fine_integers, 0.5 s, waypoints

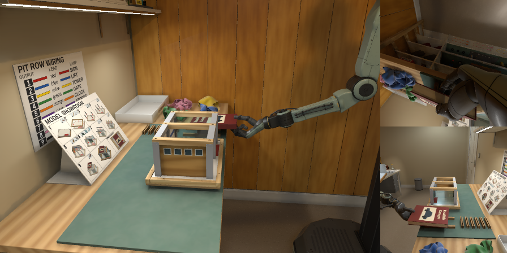R 655 -65 77, 90 -35 26, 30 5 -95, 24, tips 17 33 149, 30 74 149, 9 78 150, -13 51 67. Base. Camera 586 1320 581, 21 -91 -36, -98 -21 -3
65458,-6485,7724,-7371,12720,-14945,2442,1741,3280,14885,3044,7446,14892,916,7819,14990,-1343,5129,6707,0,0,0

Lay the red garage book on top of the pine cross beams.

65422,-5968,9305,-7069,12468,-15000,955,2661,6234,13882,2938,6373,14606,749,6108,14441,-1340,5089,6727,-10,0,-1
